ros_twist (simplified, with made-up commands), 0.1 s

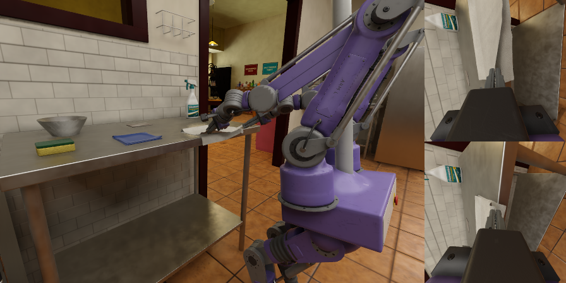R 330 -73 924, 85 0 -53, -53 0 -85, 2. L 341 178 929, 79 -27 -55, -57 0 -82, 2. Camera -283 774 1102, 69 -68 -25, -70 -71 2

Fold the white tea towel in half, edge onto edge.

right_twist: {linear: {x: -0.002, y: 0.000, z: -0.004}, angular: {x: 0.00, y: 0.00, z: 0.00}}
right_gripper: {position: 0.005}
left_twist: {linear: {x: 0.000, y: 0.002, z: -0.008}, angular: {x: 0.00, y: 0.00, z: 0.00}}
left_gripper: {position: 0.000}
